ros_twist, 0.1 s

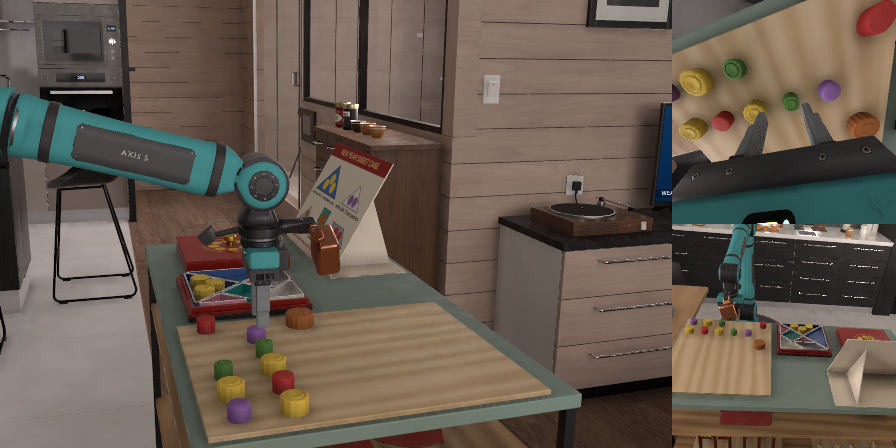R 666 97 89, 0 1 -100, -13 99 1, 48. Camera 666 -1063 512, 10 97 -23, 99 -10 1

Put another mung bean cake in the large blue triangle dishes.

twist: {linear: {x: 0.034, y: -0.096, z: -0.037}, angular: {x: 0.01, y: 0.00, z: 0.14}}
gripper: {position: 0.048}
